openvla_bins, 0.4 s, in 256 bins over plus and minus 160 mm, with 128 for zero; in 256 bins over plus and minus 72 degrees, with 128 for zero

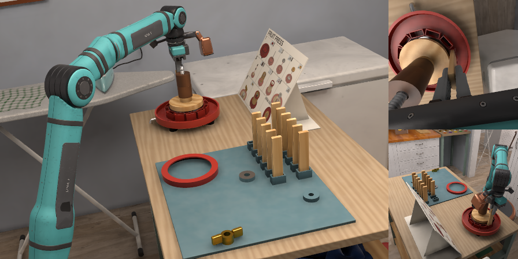R -56 -213 1985, 11 90 43, -20 -40 89, 10. Base. Camera 820, -11 -90 -43

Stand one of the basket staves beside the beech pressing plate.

128 128 128 128 128 128 58 128 128 128
